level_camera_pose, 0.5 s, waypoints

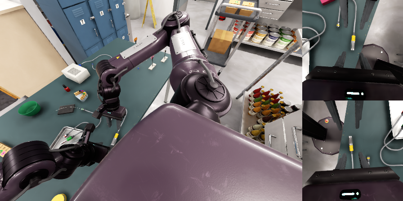R -184 530 206, -10 93 -36, -97 0 26, 38. L -206 531 108, 11 93 36, 97 -1 -25, 42. Base. Camera 611, 0 83 56, 100 0 0
R454633301490593464403500526038 L449633277511593536597499475042 B500500500

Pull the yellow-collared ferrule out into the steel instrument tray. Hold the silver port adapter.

R454636300490593464404500527038 L449636278511593536596499474042
